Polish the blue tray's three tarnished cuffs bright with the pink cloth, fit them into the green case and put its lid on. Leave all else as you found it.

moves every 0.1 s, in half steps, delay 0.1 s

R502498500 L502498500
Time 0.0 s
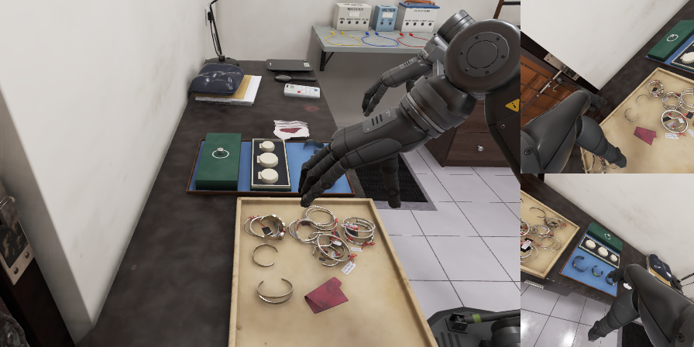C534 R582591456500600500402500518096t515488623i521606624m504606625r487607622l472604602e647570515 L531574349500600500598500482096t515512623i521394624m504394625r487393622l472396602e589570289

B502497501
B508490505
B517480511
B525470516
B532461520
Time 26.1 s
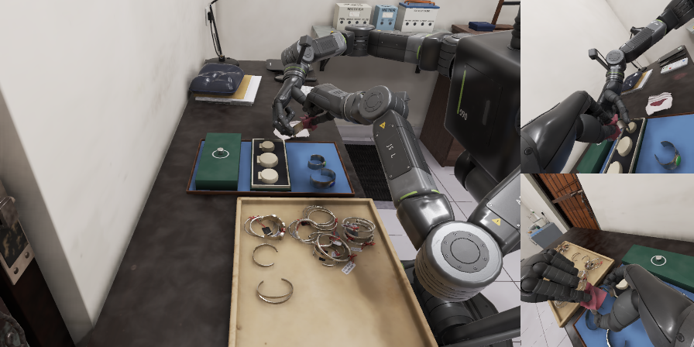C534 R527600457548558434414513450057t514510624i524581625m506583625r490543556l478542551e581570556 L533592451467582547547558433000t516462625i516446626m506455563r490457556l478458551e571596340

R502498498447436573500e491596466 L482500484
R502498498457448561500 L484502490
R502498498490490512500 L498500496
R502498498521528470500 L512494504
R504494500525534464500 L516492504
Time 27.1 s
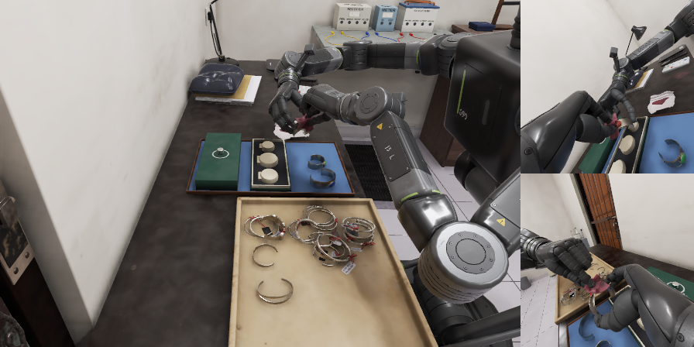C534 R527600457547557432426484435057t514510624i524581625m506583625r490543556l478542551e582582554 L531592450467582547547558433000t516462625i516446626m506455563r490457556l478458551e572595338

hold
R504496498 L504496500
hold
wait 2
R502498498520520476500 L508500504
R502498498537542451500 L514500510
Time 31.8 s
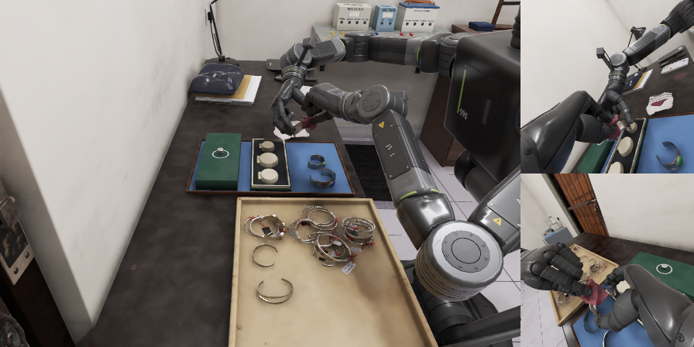C534 R527600457547558434418501443057t514510624i524581625m506583625r490543556l478542551e582575556 L532592451467582547547558433000t516462625i516446626m506455563r490457556l478458551e571596340

R502498498453446565500 L486502490
R502498498486486518500 L498500496
R502498500525530466500 L514494504
R504496500547558433500 L522492508
R504496500551564427500 L522496512
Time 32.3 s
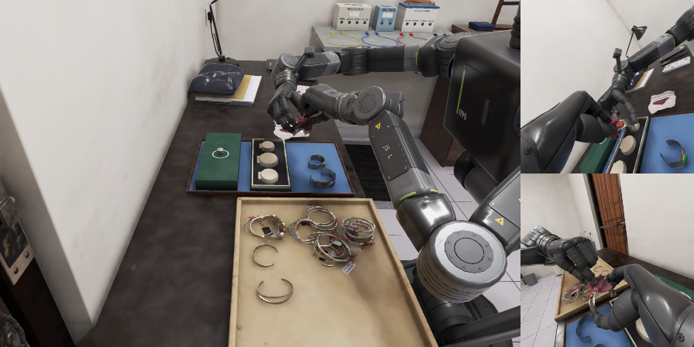C534 R527600457548558434428482433057t514510624i524581625m506582625r490543556l478542551e582585552 L531592450467582547547558433000t516462625i516446626m506455563r490457556l478458551e571595338

R502496498551564427500e488394508 L516502512
R498496500551562429500 L514504512
R498496500525532466500 L508502506
R502498498490488516500 L500496496
R504500498461452555500 L492494488
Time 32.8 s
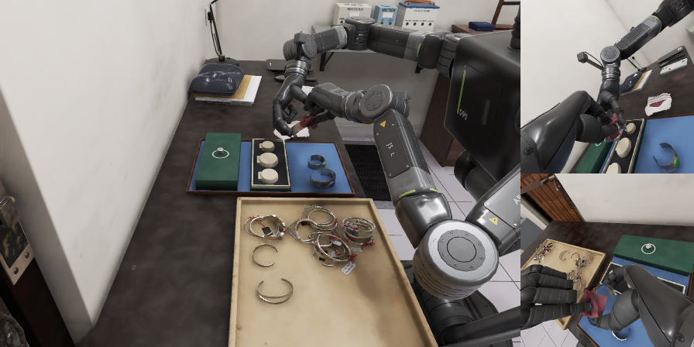C534 R527600457547558433412536469057t514510624i524581625m506583625r490543556l478542551e580564555 L534592452467582547547558433000t516462625i516446626m506455563r490457556l478458551e570596341

R502498500451442569500 L486494486
R500498502449440571500 L486496486
R502498500449438573500 L482500488
R502498498457450561500e485574462 L486502490
R502498498490492512500 L498500498
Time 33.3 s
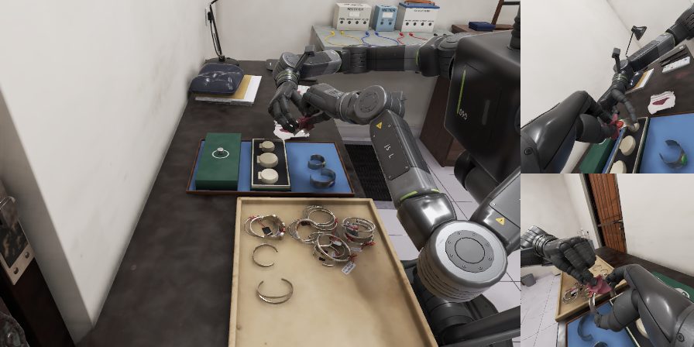C534 R527600457547558434435471429057t514510624i524581625m506583625r490543556l478542551e582585553 L530592450467582547547558433000t516462625i516446626m506455563r490457556l478458551e571595338

R502496498527534461500 L514494504
R504496500549558431500 L522492510
R504496500553564427500 L522496512
R502498498551564427500e488394506 L518502512
R498496500549560431500 L514504512
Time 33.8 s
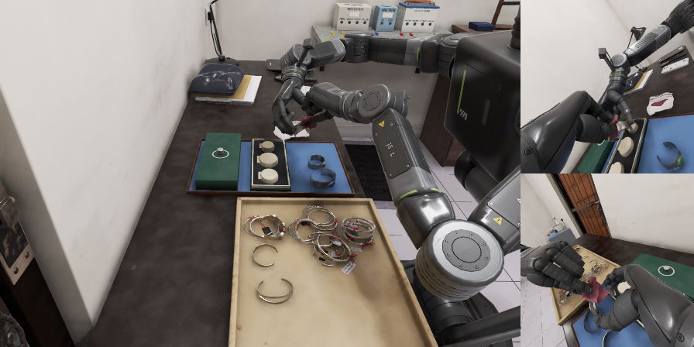C534 R527600457548558434415512450057t514510624i524581625m506583625r490543556l478542551e582575556 L533592452467582547547558433000t516462625i516446626m506455563r490457556l478458551e571595339

R498496500521526470500 L506500504
R500496500486484520500 L498496496
R504500498459452557500 L490494488
R502498500451442569500 L488494486
R500498500451440571500 L486496486
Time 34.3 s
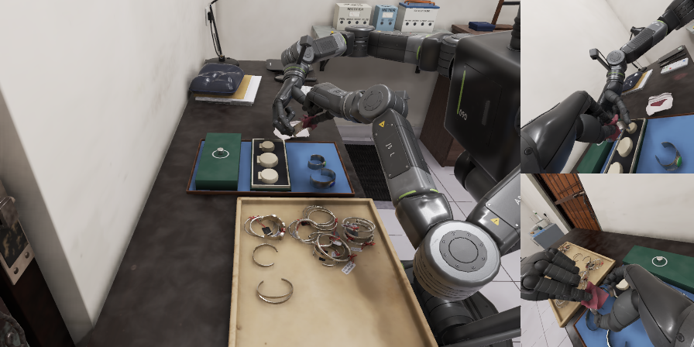C534 R527600457548557433415512449057t514510624i524581625m506583625r490543556l478542551e581571556 L533592452467582547547558433000t516462625i516446626m506455563r490457556l478458551e570596340

R502498498447436575500 L482502486
R502498498459452559500
R502498498494496508500e500504496 L500500498
R502496500523530466500 L514494504
R504496502525532464500
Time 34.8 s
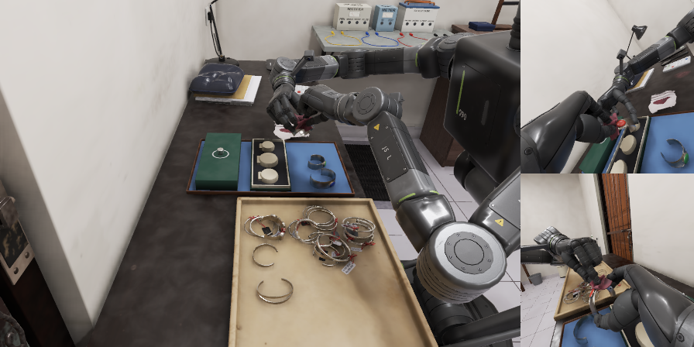C534 R527600457547558433436471429057t514510624i524581625m506582625r490543556l478542551e581588551 L530592450467582547547557433000t516462625i516446626m506455563r490457556l478458551e571595338

hold
hold
hold
hold
hold
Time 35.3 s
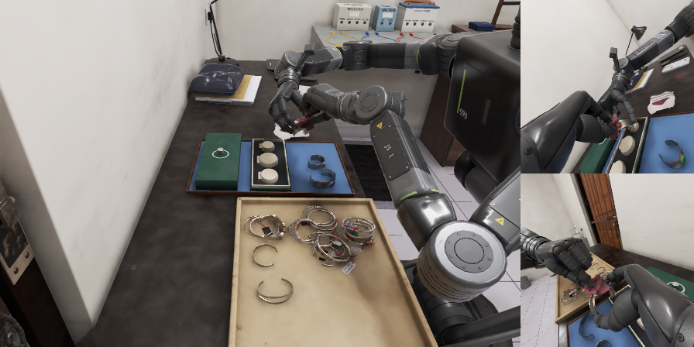C534 R527600457547557433426485435057t514510624i524581625m506583625r490543556l478542551e582582554 L531592450467582547547557433000t516462625i516446626m506455563r490457556l478458551e571595339

hold
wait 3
L502494496
L508480486
R500498496502498502500 L513468470
R494504490506490510500 L513466444
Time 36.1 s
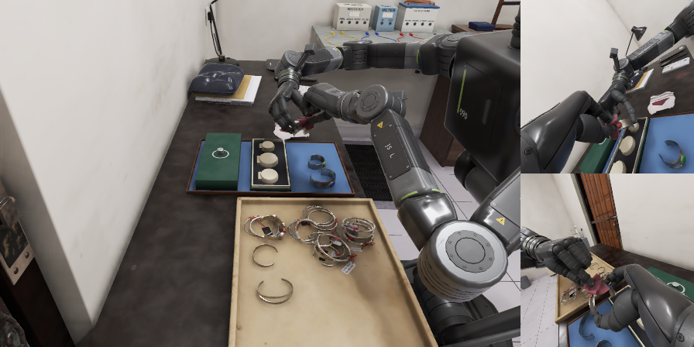C534 R527600457547557433426484435057t514510624i524581625m506583625r490543556l478542551e582582554 L532591450467582547547557433000t516462625i516446626m506455563r490457556l478458551e571594338

R486512484512482520500 L511476420
R480516480516476526500 L504486398
R478518478519476528500 L504494388e584454402
R480518478519476528500 L502494382
R480518480519476528500 L504494390
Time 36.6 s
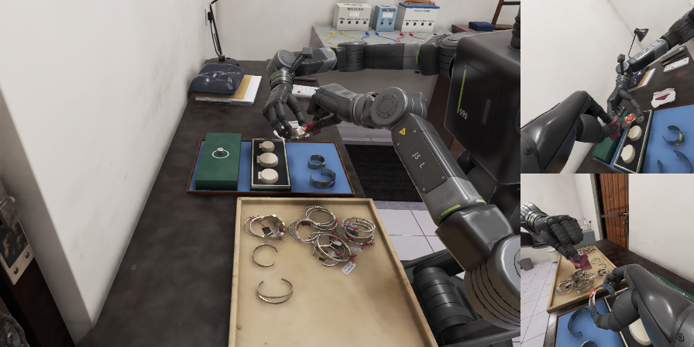C534 R523604455546570445438481424057t514510624i524581625m506582625r490543556l478542551e576581548 L533586431467582547547558433000t516462625i516446626m506455563r490457556l478458551e583587321

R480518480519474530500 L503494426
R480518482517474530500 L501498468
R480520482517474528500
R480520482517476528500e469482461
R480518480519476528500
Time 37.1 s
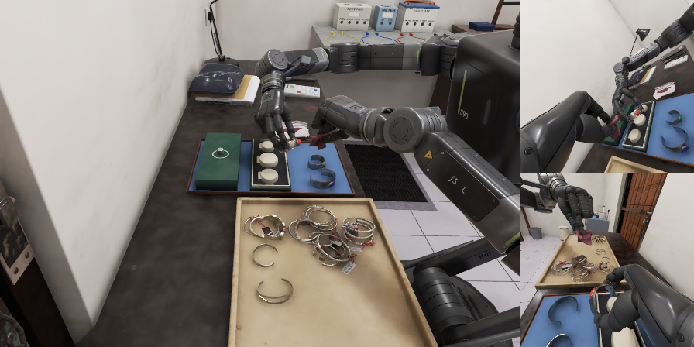C534 R518609451537586465460481410057t514510624i524581625m506582625r490543556l478542551e568580538 L533586416467582548547558433000t516462625i516446626m506455563r490457556l478458551e596580310

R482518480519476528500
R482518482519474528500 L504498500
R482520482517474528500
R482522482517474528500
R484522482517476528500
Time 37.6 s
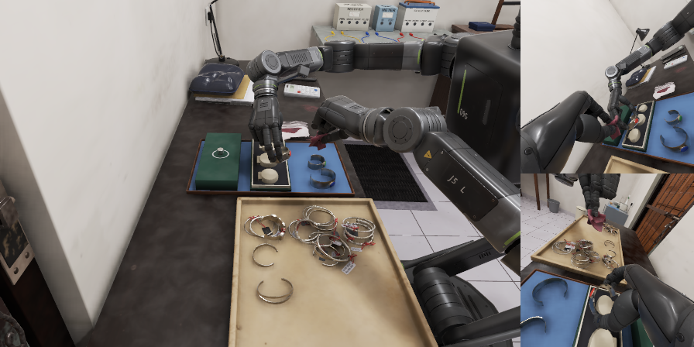C534 R512615447522596484483488402057t514510624i524581625m506582625r490543556l478542551e561576529 L533586416467582547547558433000t516462625i516446626m506455563r490457556l478458551e596580310

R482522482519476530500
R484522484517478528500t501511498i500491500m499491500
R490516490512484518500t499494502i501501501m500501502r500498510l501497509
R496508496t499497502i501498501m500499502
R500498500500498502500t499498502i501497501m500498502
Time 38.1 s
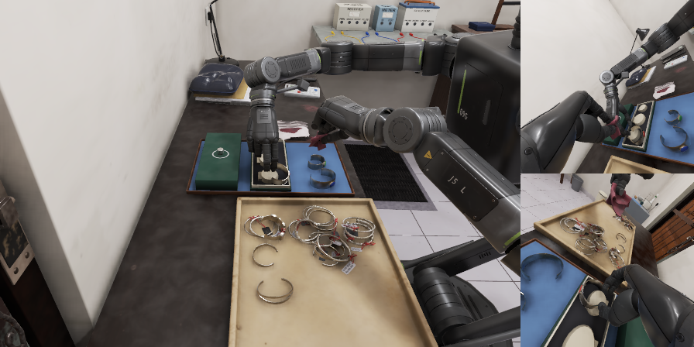C534 R507621443503600500502500400024t516531622i523569625m506569624r490542558l478541552e558575521 L533586416467582547547558433000t516462625i516446626m506455563r490457556l478458551e596580310

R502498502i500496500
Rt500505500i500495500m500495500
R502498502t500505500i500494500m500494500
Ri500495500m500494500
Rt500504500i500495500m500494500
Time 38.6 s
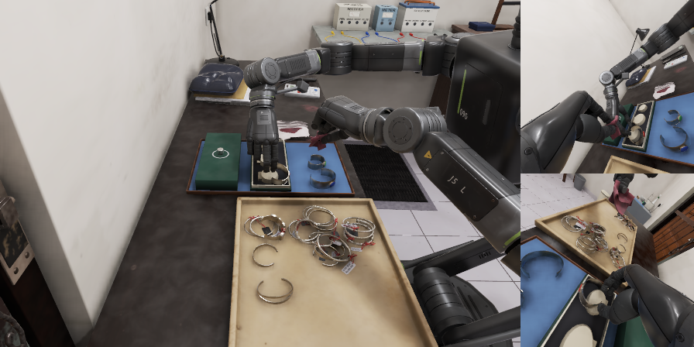C534 R507621443503600500503500400020t515530624i524565626m506566626r490541566l479539560e558575521 L533586416467582547547558433000t516462625i516446626m506455563r490457556l478458551e596580310

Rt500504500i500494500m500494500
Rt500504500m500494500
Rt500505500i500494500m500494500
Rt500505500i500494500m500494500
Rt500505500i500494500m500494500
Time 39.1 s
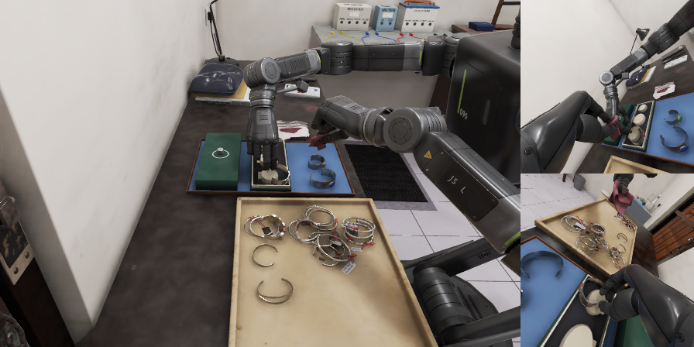C534 R507621443503600500503500400006t515536625i524557626m506556626r490541566l479539560e558575521 L533586416467582547547558433000t516462625i516446626m506455563r490457556l478458551e596580310

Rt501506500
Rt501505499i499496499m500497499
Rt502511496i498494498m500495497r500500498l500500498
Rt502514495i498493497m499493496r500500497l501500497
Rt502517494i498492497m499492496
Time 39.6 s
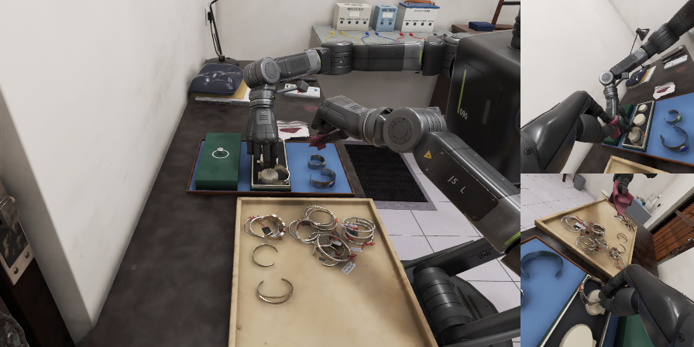C534 R507621443503600500503500400000t514541624i523550625m506551625r490541566l479539559e558575521 L533586416467582547547558433000t516462625i516446626m506455563r490457556l478458551e596580310

Rt501508497i499497498m499496498r500500497l501501497
R502494500t501503499i500501500m500500499l500500499
R502488500t501486502i502514502m501516502r500500501l500500501
R504484500502498502500t501467501i502536502m501531502
R506488500504494502500t500462501i501532501m500533501
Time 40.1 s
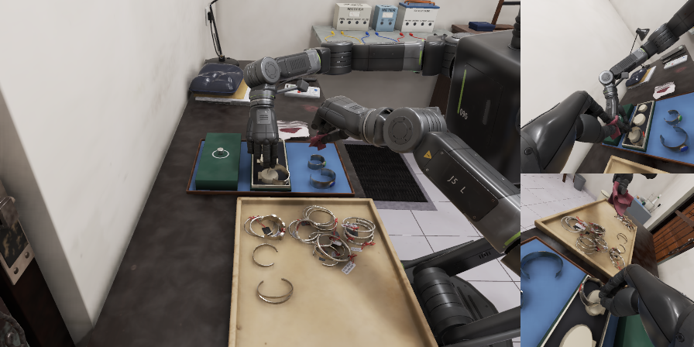C534 R507620443503600500503500400000t515541624i524552626m506553625r490540562l479539556e558575521 L533586416467582547547558433000t516462625i516446626m506455563r490457556l478458551e596580310

R508492498506492504500t500472499i499521499m500523499r500500502l500500502
R510496496506490504500i498512498m500514498r500500502
R510494496506490506500r500500502l500500502
R510496498506490506500
R510496498506492506500
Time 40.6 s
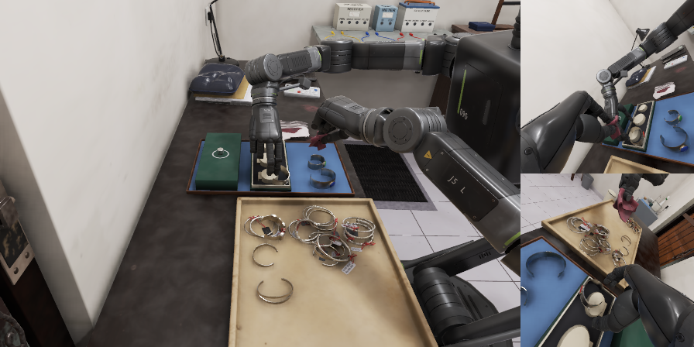C534 R508619443500600504509504401070t515504625i524588626m507589626r490540565l479539559e557573520 L533586416467582547547558433000t516462625i516446626m506455563r490457556l478458551e596580310

R510498498506492504500
R510498496506490504500
R510498496506490504500
R512498496506490506500
R512496498506492506500
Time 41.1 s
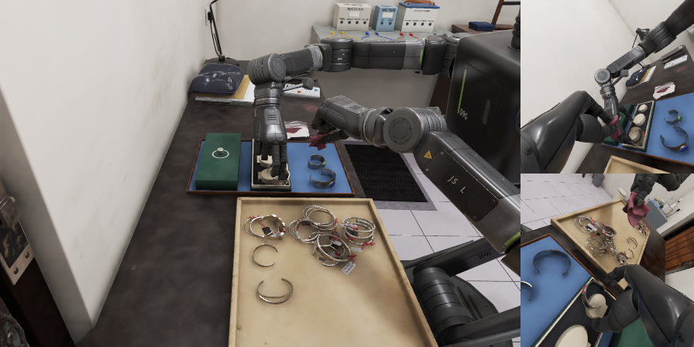C534 R510618442495599509517510402072t515503625i524590626m507591625r490540566l478539560e556571518 L533586416467582547547558433000t516462625i516446626m506455563r490457556l478458551e596580310

R510498498508490504500
R510498498508490504500
R510498496506490504500
R510498496506492506500
R510498496506490506500
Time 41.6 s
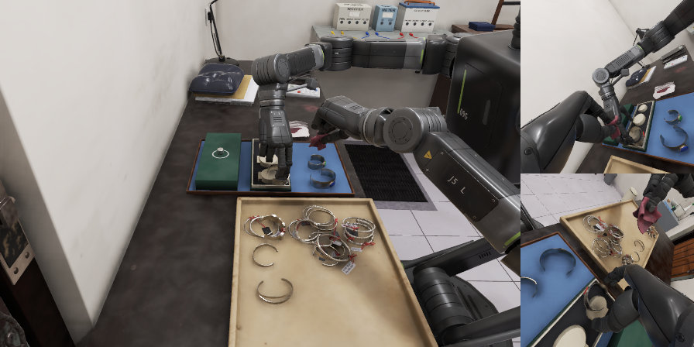C534 R512618441491599514524516404072t515503625i524590626m507591625r490540566l478539560e556570517 L533586416467582547547558433000t516462625i516446626m506455563r490457556l478458551e596580310

R510498498506490504500
R510496498504492504500
hold
hold
hold
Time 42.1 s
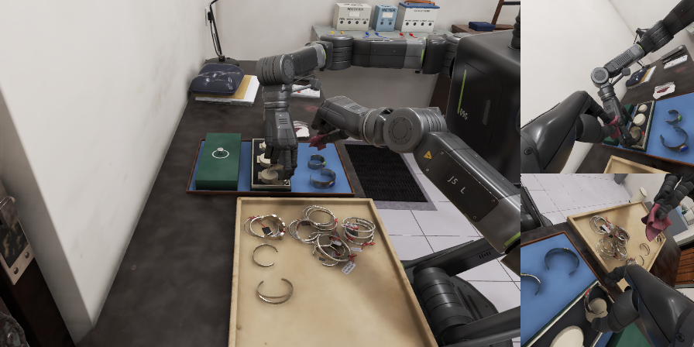C534 R514618440486597517529521407072t515503625i524590626m507591625r490540566l478539560e555569515 L533586416467582547547558433000t516462625i516446626m506455563r490457556l478458551e596580310

hold
hold
R500500504
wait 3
R502502502502502498500
R502508502502502496500
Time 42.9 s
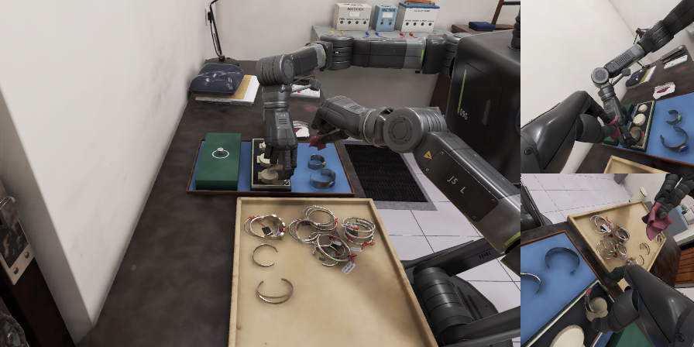C534 R513619440486598517529521407072t515503625i524590626m507591625r490540566l478539560e555569516 L533586416467582547547558433000t516462625i516446626m506455563r490457556l478458551e596580310

R502518502502502496500
R502524502
R502524502
R502520502e500506500
R502512502
